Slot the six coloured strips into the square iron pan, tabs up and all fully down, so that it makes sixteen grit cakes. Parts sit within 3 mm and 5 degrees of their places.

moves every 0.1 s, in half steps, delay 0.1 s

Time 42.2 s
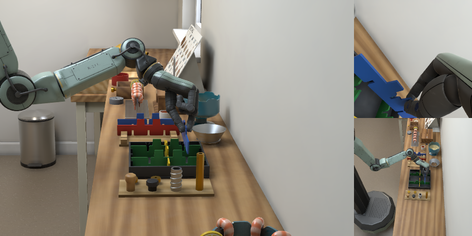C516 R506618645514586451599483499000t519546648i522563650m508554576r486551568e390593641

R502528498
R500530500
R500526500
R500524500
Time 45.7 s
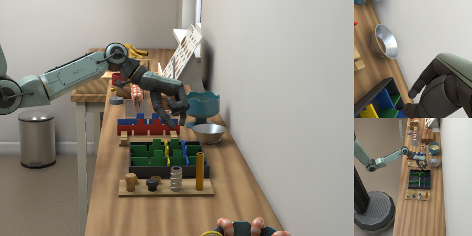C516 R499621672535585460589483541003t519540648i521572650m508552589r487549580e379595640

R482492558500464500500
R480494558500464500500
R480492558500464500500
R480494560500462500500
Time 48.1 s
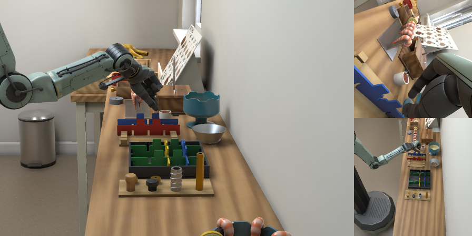C516 R481624732552584514501484599003t519540648i521572650m508552589r487549580e385593647

R500520500
R500526500500502500500
R500528500
R500524500t500504500i500497500
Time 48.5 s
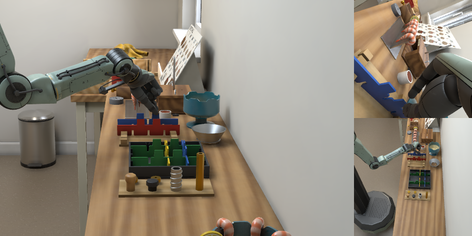C516 R481630732552584513502484599003t519540648i521572650m508552589r487549580e384593647

R500518500
hold
R500502500t500503500i500497500
Rt500503500i500497500
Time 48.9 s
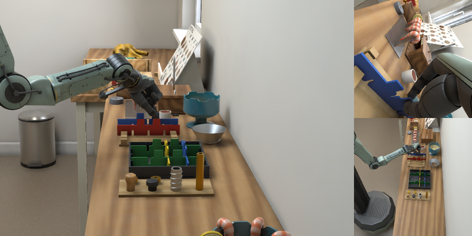C516 R481632732552584513502484599000t520544648i522569650m508552589r487549580e384593647

Rt500503500i501497500
Rt500503500i501496500
Rt500499500i500501500
R500494498t500504499i500496499m500500499r500500499
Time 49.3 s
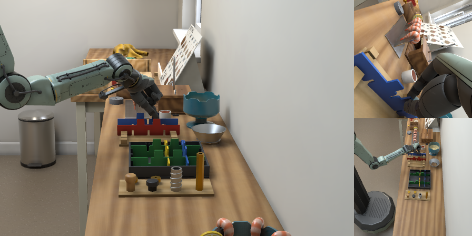C516 R481632732552584513502484599000t520546649i522567650m508552589r487549580e384593647

R500486500t501509497i501492497m500500496r500500496
R502472500t501511496i502489496
R502460500m500500496r500500496
R500446500t501511496i502490496m500500496r500500497
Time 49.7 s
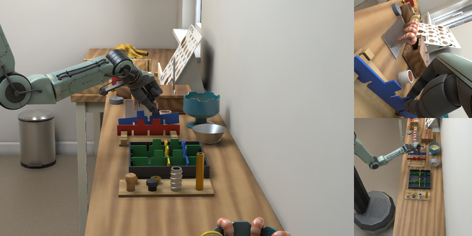C516 R481628732553584513502484599000t520547648i522565650m508553586r487549576e384593647

R498438500t501511497m500500496r500500497
R500444500i501490497m500500496r500500497
R500460500m500500496r500501497
R500478500
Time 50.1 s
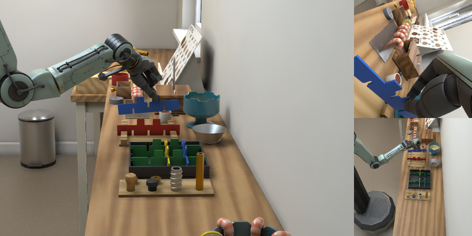C516 R481615732553584513502484599000t520548648i522566650m508553580r487549572e386593648

Rm500500497r500501497
hold
Rm500501497r500501497
R500498500
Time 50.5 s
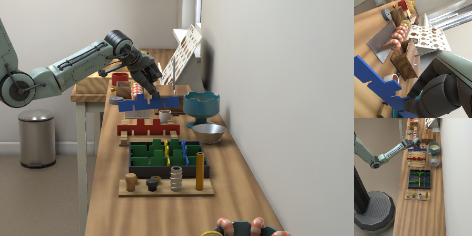C516 R481614732552584513502484599000t520548648i522566650m508553577r487550569e386592648

R500492496
R501484490
R499478472500504500500
R499476454500508500500
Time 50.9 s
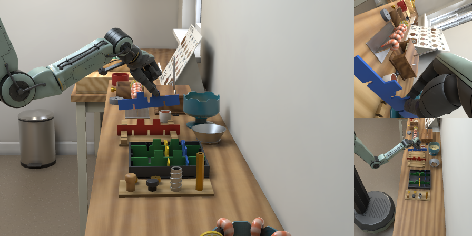C516 R481612730553584513502484599000t520548648i522566650m508554576r486551568e387592648

R498480440500518502500
R497484434500530502500
R498488438500536502500
R498492444500536502500
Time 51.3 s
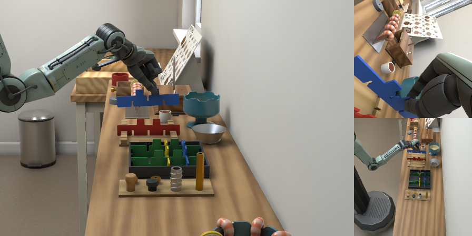C516 R481608717553585505519483597000t520548648i522566650m508554576r486551568e382594644

R501496446500536502500
R501496446500536502500
R498498444500536502500
R500498444500538502500
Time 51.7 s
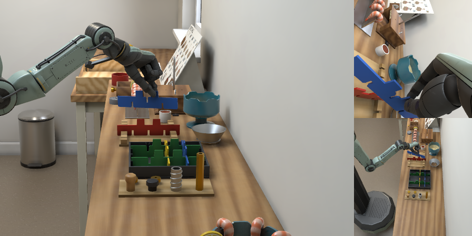C516 R481606704551586491544483588000t520548648i522566650m508554576r486551568e376596640

R500500442500538502500
R500498442500536500500
R500502440498536500500
R500502440500538502500
